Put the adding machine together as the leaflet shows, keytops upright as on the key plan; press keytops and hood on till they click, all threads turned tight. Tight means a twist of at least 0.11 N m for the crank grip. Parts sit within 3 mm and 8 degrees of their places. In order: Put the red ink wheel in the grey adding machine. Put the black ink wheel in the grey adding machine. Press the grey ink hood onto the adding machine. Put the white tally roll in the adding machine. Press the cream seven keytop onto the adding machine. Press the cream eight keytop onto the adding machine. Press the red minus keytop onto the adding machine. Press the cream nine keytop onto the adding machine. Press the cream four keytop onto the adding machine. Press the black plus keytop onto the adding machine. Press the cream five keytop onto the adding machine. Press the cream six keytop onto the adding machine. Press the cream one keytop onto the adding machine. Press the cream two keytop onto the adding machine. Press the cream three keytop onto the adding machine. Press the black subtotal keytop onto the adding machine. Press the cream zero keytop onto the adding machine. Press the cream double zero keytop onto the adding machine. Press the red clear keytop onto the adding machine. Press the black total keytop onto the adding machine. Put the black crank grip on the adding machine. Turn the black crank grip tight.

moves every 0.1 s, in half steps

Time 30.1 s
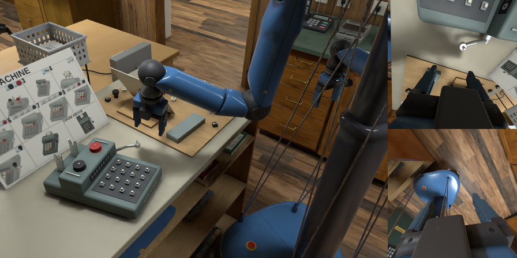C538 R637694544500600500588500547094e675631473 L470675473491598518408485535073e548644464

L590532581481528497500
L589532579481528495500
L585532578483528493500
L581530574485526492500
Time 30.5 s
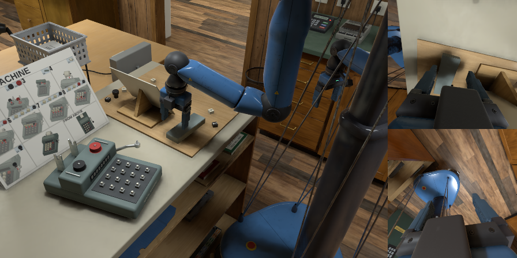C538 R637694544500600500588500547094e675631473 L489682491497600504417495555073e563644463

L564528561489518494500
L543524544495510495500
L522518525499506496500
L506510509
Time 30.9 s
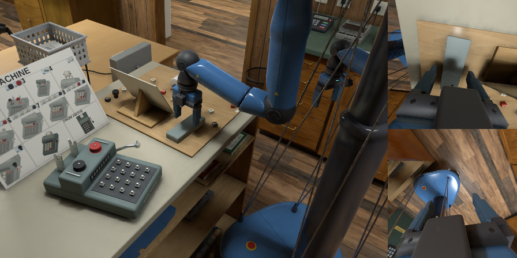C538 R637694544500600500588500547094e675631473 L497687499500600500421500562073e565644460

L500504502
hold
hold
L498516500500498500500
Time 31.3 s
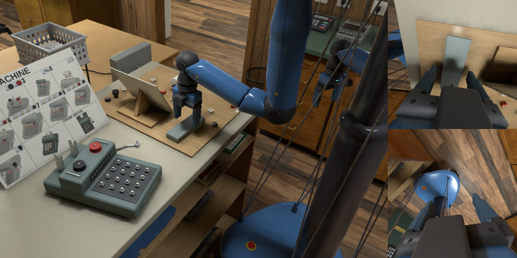C538 R637694544500600500588500547094e675631473 L497687499500600500421500562073e565644460

L496532499
L498536498
L500530500
L500520500
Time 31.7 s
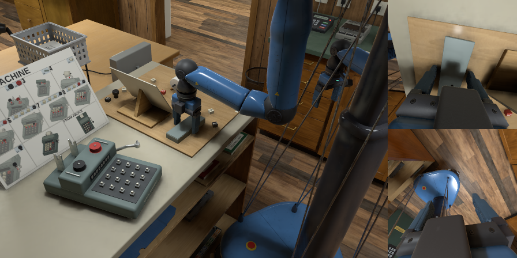C538 R637694544500600500588500547094e675631473 L497695499500600500421500561073e566644460

L500508500
L500502500
hold
L500500500500500500460
L500500500500500500460
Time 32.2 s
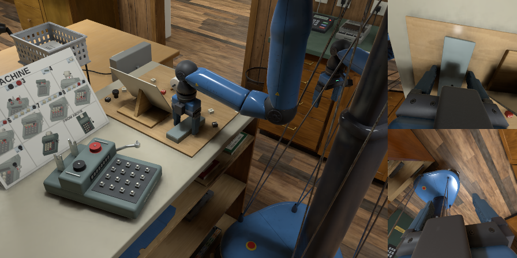C538 R637694544500600500588500547094e675631473 L497695499500600500421500561073e566644460

L500500500500500500460
L500500500500500500460
L500500500500500500460
L500500500500500500490
L500500500500500500490
L500500500500500500490
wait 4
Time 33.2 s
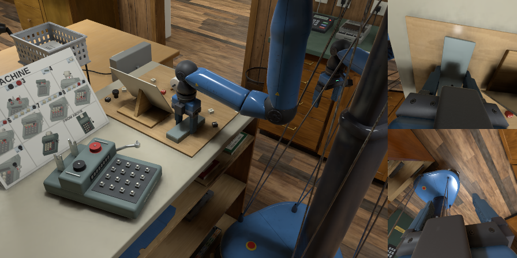C538 R637694544500600500588500547094e675631473 L497696499500600500421500561054e566644460

L500486500
L500470498
L493454491500498502500
L483444480501498504500
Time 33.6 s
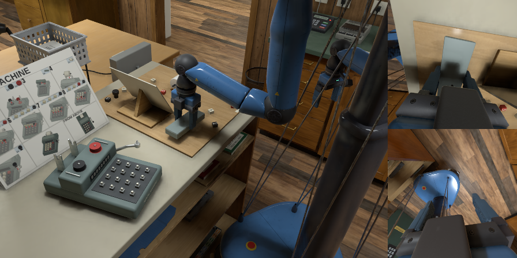C538 R637694544500600500588500547094e675631473 L496688498499600500420499561054e566644460

L461438460499496506500
L442438438498494511500
L428442426500492512500
L419450424500490512500
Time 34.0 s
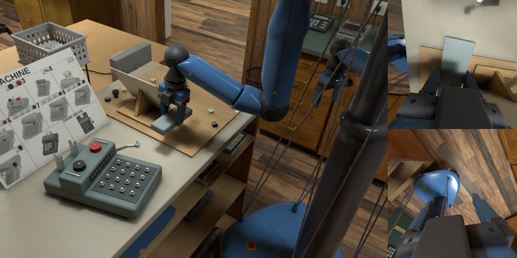C538 R637694544500600500588500547094e675631473 L482675484492600501418492557054e561644464

L411458423498490512500
L409466425500492510500
L406470428501492508500
L402476431501490506500
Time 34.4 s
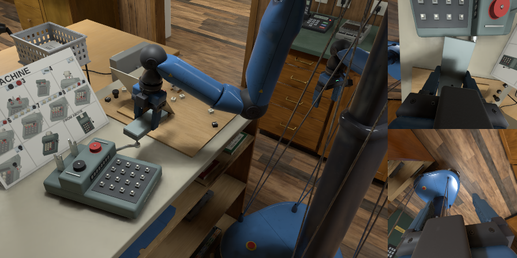C538 R637694544500600500588500547094e675631473 L463668467485599501415487551054e546644466

L402480429500488502500
L404482428500488500500
L405484426501486496500
L409488425500486490500
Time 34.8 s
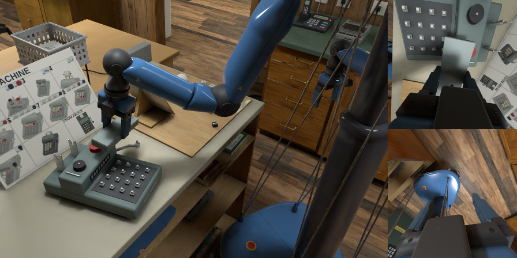C538 R637694544500600500588500547094e675631473 L442664451488599501410489542054e525639461

L413490427500486486500
L421496434499486484500
L441506447500488488500
L462514464499492492500
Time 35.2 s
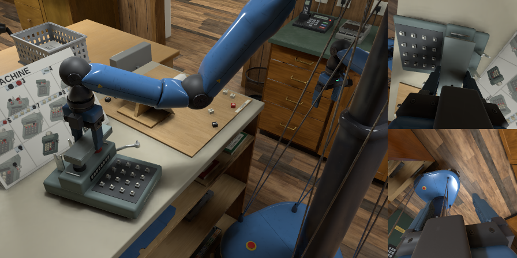C538 R637694544500600500588500547094e675631473 L427665438499600501406499533054e505627454

L481518483
L493518497
L500514500500500500500
L500508502
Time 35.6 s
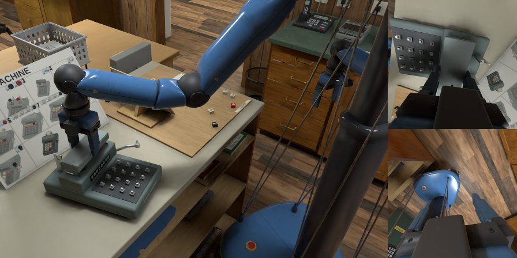C538 R637694544500600500588500547094e675631473 L426668436500600500406500533054e502626453

hold
hold
hold
hold
L502504500
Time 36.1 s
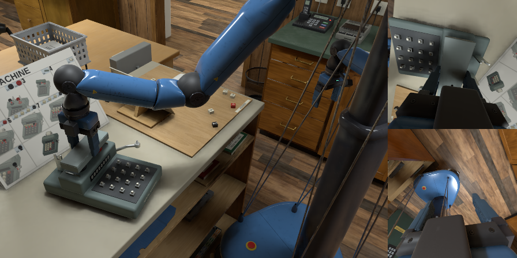C538 R637694544500600500588500547094e675631473 L425669437500600500406500533054e502625453

L502512500
L502516500
L500518500
L500522500
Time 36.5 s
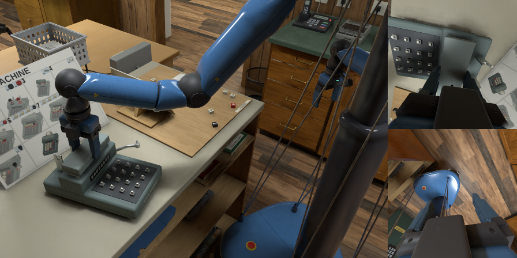C538 R637694544500600500588500547094e675631473 L426672437500600500406500533054e503626453

L500522500
L500522500
L500530500
L500534500
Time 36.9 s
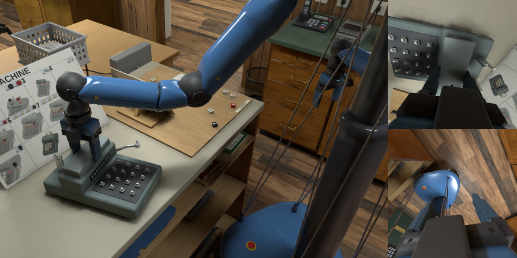C538 R638694544500600500588500547094e675631473 L426674436500600500405500533054e503626453

L500534500
L500522500
L500508500
L500500500
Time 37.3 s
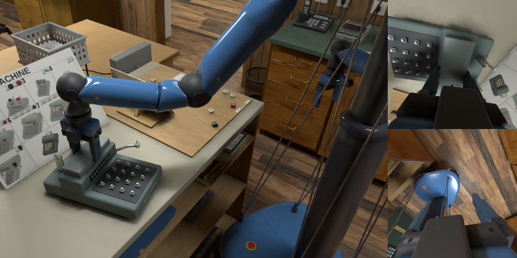C538 R637694544500600500588500547094e675631473 L426674436500600500406500533054e503626453

L500496500
L500494500
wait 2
L500498500500500500510
L500500500500500500509
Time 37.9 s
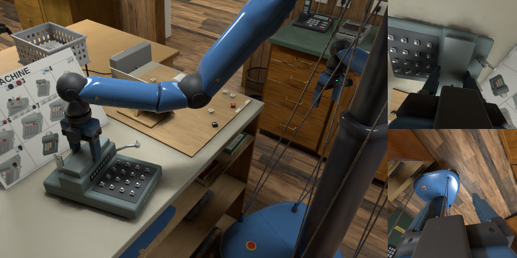C538 R637693544500600500588500547094e675631473 L426674436500600500406500533054e503626453

hold
hold
hold
hold
hold
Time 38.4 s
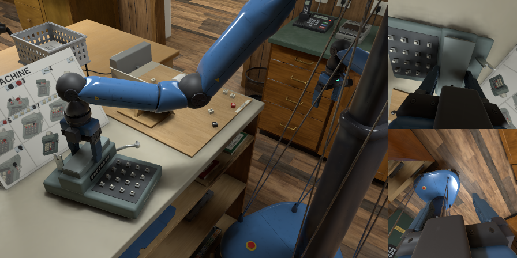C538 R637694544500600500588500547094e675631473 L426674436500600500406500533063e503626453

hold
L502486502
L500472502500500500511
L493456509500502502500
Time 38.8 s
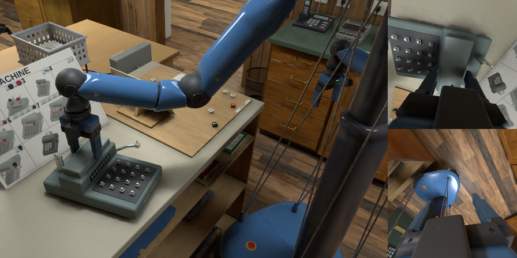C538 R637694544500600500588500547094e675631473 L426670437499600500406499533063e503626453

L487446522503502504500
L493448560505502507500
L502456599506502513500
L511464618506504515500
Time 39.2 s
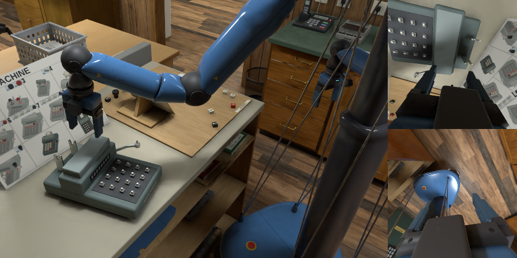C538 R637694544500600500588500547094e675631473 L424659453491600504407491535074e503627458

L515468621506504513500
L519468620506502513500
L519468619506502513500
L520468616508504513500
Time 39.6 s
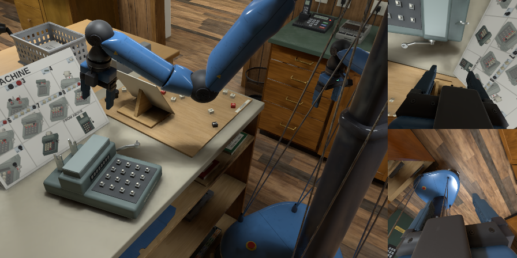C538 R637694544500600500588500547094e675631474 L428652479481598508409479536074e509631468

L523464618508504513500
L527462617506504513500
L529460617506504513500
L534466614506504509500
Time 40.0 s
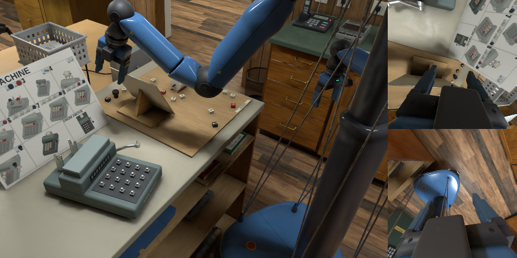C538 R637694544500600500588500547094e675631473 L434643506471595513413469537074e513633477

L538474613503506506500
L544490612500506502500
L552508609498506498500
L559526604495506493500
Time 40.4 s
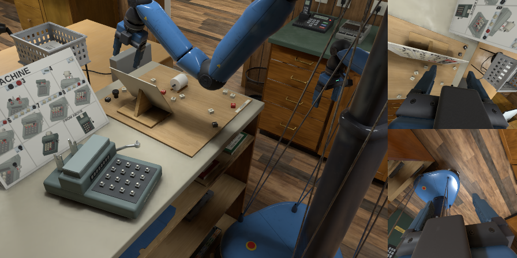C538 R637694544500600500588500547094e675631473 L444643530472595513415469542074e517632487

L564540597492508487500
L569548590492508485500
L570552586491508483500
L574554583491510483500
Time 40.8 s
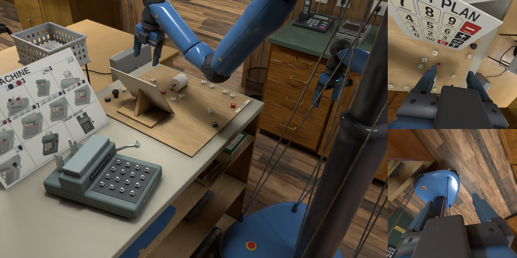C538 R637694544500600500588500547094e675631473 L459654551484598507414482548074e521631496

L577554579491510483500
L579556575491510483500
L580560570494510485500
L580564558496508488500
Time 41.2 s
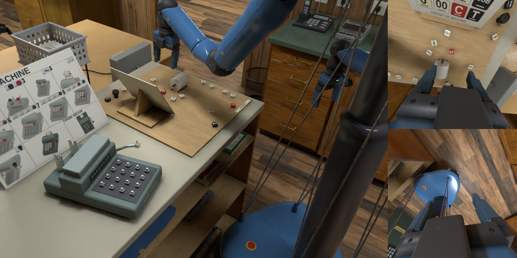C538 R637694544500600500588500547094e675631473 L477667567496600501417496556074e526630504

L576564543496506490500
L558554521499504492500
L537540506499502496500
L518524499
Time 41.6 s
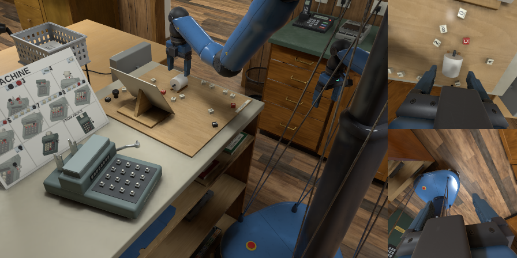C538 R637694544500600500588500547094e675631473 L488678572500600499418500558074e531631505

L506510499
hold
hold
hold
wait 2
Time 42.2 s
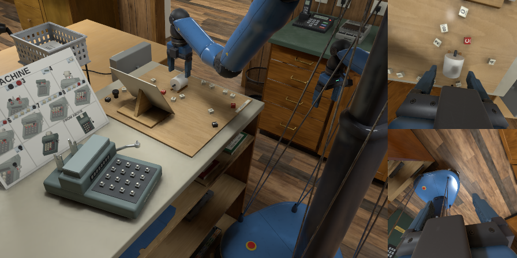C538 R637694544500600500588500547094e675631473 L488679572500600500418500558074e531631505

L498498498
hold
L500500498
hold
hold
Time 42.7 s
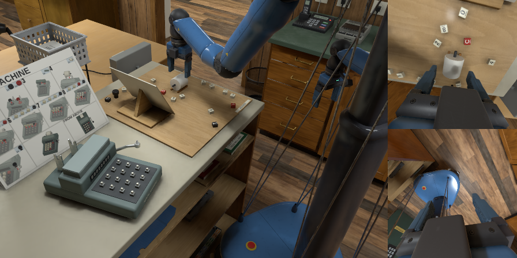C538 R637694544500600500588500547094e675631473 L488679571500600500418500558074e531631505

L500512502
L498528502
L498536500
L500538500
